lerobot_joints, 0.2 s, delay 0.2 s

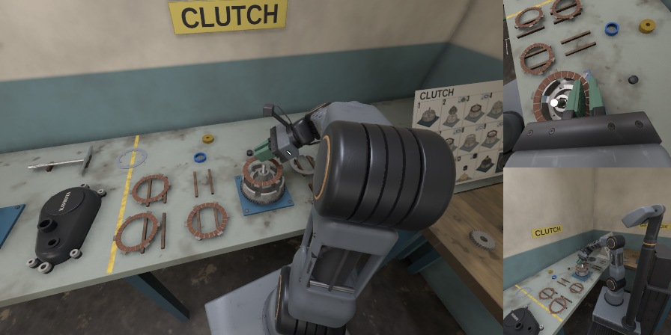R joints 35 2 119 54 78 57, 419 -68 114, 36 71 -61, 91 -41 6, 10. Torso joints 292. Base. Head -23 46. Camera 14 134 521, 64 -28 -72, -39 -92 0
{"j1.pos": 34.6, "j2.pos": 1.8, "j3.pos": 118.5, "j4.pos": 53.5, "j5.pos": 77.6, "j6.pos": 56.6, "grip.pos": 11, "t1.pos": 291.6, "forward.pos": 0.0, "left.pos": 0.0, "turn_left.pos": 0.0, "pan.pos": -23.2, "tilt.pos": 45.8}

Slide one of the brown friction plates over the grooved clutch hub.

{"j1.pos": 35.0, "j2.pos": 2.9, "j3.pos": 119.8, "j4.pos": 53.6, "j5.pos": 76.3, "j6.pos": 54.5, "grip.pos": 0, "t1.pos": 291.6, "forward.pos": 0.0, "left.pos": 0.0, "turn_left.pos": 0.0, "pan.pos": -23.2, "tilt.pos": 45.8}
